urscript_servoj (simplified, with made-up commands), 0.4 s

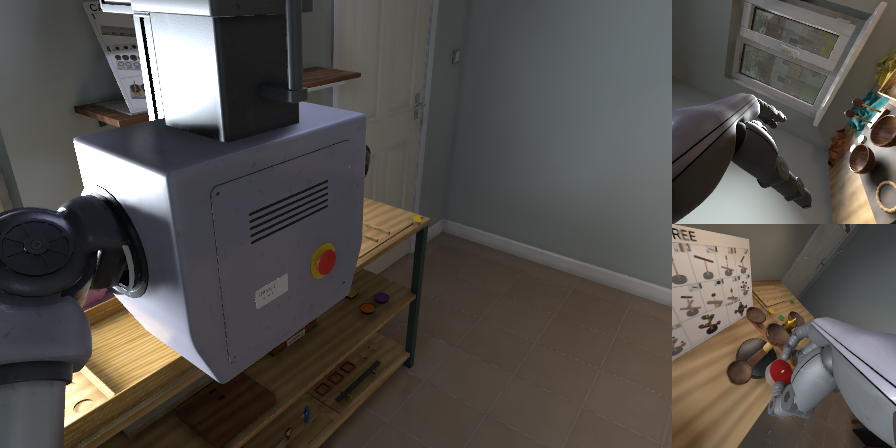R joints 22 6 103 -33 -108 56, 491 -406 290, 1 -3 -100, 30 -95 3, 19, tips 16 22 109, 23 68 110, 5 45 65, -12 42 57, -28 40 52. L joints -51 28 135 -74 -40 68, 314 365 309, 59 53 -61, -77 13 -62, 96, tips 15 12 123, 26 -105 124, 5 -106 125, -16 -106 122, -40 -102 103. Torso joints 561. Base. Camera -428 351 851, 56 -70 -44, -78 -63 1
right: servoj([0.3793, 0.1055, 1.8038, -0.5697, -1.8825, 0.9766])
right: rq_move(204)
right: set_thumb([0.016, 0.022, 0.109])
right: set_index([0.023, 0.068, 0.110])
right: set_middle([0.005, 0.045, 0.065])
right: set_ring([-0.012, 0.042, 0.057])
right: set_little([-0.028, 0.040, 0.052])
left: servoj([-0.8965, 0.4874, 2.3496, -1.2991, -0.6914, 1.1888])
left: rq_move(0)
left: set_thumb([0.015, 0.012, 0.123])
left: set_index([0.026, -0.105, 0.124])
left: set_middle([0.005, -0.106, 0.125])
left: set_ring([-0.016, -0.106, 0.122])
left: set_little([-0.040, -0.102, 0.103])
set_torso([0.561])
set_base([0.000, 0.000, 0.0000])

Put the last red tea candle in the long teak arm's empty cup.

right: servoj([0.3977, 0.0737, 1.7574, -0.6061, -1.8683, 1.0039])
right: rq_move(244)
right: set_thumb([0.017, 0.026, 0.108])
right: set_index([0.023, 0.064, 0.109])
right: set_middle([0.005, 0.044, 0.065])
right: set_little([-0.027, 0.039, 0.053])
left: servoj([-0.8960, 0.4937, 2.3494, -1.2964, -0.6960, 1.1903])
set_base([0.000, 0.000, -0.0001])
